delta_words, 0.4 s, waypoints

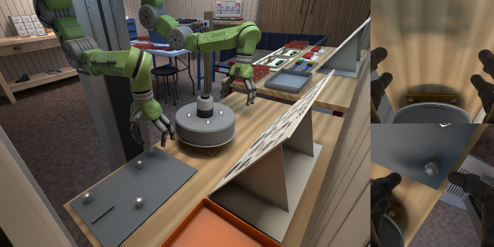R -133 393 545, 2 100 3, -98 1 21, 56, tips 19 -45 147, 18 27 147, -18 67 147, -18 -68 147. L 207 373 795, -12 99 -12, 75 1 -66, 111, tips 19 64 147, 18 -63 146, -18 -62 147, -18 62 147. Base. Camera 450, -3 53 85, 100 5 0

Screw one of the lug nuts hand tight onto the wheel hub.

R left 1 down 6 near 1 tipnear 1 ccw 2 tipleft 1 close 10t500506500i500497500m500500500r500500500 L right 2 away 3 tipaway 0 close 1t500499500i500500500m500499500r500500500 B500500500
